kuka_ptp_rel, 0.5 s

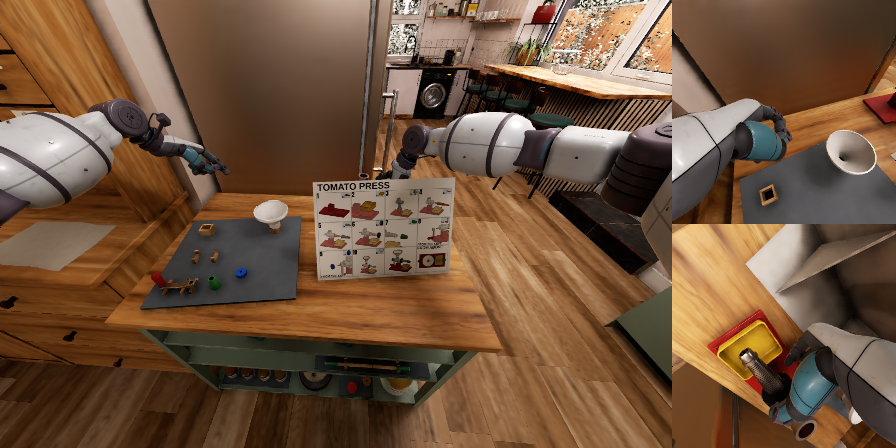R joints 120 47 -106 75 -68 58 19, 909 -298 125, 74 30 -60, -66 21 -72, 49, tips 18 9 153, 22 103 155, 8 54 93. L joints 105 44 -69 68 90 -67 18, 916 283 220, -20 -33 -92, -97 18 15, 0, tips 45 -95 117, 41 -136 150, 7 -50 80. Torso joints 449. Base. Head -10 41. Camera 214 -13 593, 75 -13 -65, -17 -99 0

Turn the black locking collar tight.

R: PTP_REL {A1 1.38, A2 -0.70, A3 1.15, A4 -2.15, A5 0.80, A6 2.82, A7 -0.79}
R: GRIP(44.1)
R: SET_thumb({thumb_x 0.5, thumb_y -1.3, thumb_z 0.0})
L: PTP_REL {A1 -0.02, A2 0.21, A3 0.03, A4 0.36, A5 -0.02, A6 0.03, A7 0.15}
